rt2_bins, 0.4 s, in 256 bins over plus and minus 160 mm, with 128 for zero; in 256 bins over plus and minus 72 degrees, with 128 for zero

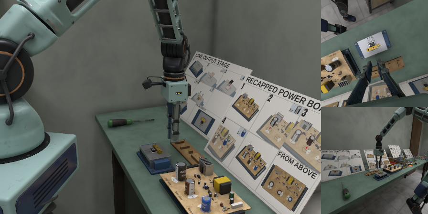R 482 -245 96, 0 -1 -100, 90 43 -1, 19. Base. Camera -444 -375 522, 93 17 -34, 19 -98 1

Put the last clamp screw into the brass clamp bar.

0 127 108 127 128 128 206 219 128 128 128
